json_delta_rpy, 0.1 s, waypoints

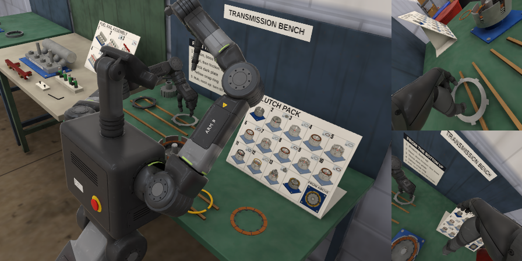R 435 49 1272, -1 0 -100, 100 0 -1, 96, tips 15 -12 123, 21 106 124, 4 106 125, -13 107 122, -28 104 102. L 589 318 902, 0 0 -100, -2 100 0, 32, tips 15 -14 124, 15 -79 125, 6 -43 74, -10 -40 66, -21 -39 59. Base. Camera -355 -711 1713, 59 60 -55, 72 -69 2

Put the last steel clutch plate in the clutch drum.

{"right": {"position": {"x": -0.1, "y": -0.2, "z": 0.0}, "rotation": {"roll": 0.1, "pitch": -0.2, "yaw": 0.0}}, "left": {"position": {"x": 0.2, "y": 2.2, "z": -24.5}, "rotation": {"roll": -0.3, "pitch": -0.1, "yaw": 0.9}, "thumb": {"thumb_x": 0.1, "thumb_y": 0.1, "thumb_z": 0.0}, "index": {"index_x": 0.0, "index_y": -0.2, "index_z": 0.0}, "middle": {"middle_x": -0.8, "middle_y": 0.0, "middle_z": 0.2}, "ring": {"ring_x": -0.1, "ring_y": -0.2, "ring_z": 0.6}, "little": {"little_x": 0.3, "little_y": 0.0, "little_z": 0.1}}, "base": {"forward": -0.6, "left": -0.2, "turn_left": 0.0}}
